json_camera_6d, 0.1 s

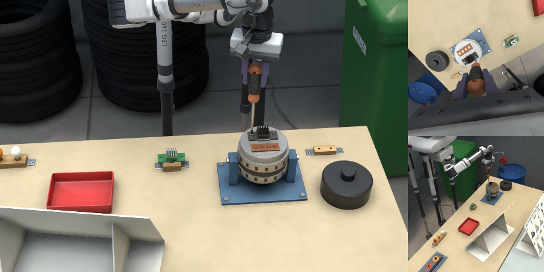R 118 -132 1547, 1 74 67, -97 -16 19, 31. Base. Camera 1261, 0 -74 -67
{"arm": {"position": [0.118, -0.132, 1.547], "rotation": [-0.242, 0.649, -0.721, -0.970, -0.156, 0.186], "gripper": 0.031}, "base": [0.000, 0.000, 0.000]}

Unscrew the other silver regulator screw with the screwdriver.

{"arm": {"position": [0.115, -0.131, 1.548], "rotation": [0.275, 0.639, -0.718, -0.961, 0.192, -0.198], "gripper": 0.022}, "base": [0.000, 0.000, 0.000]}
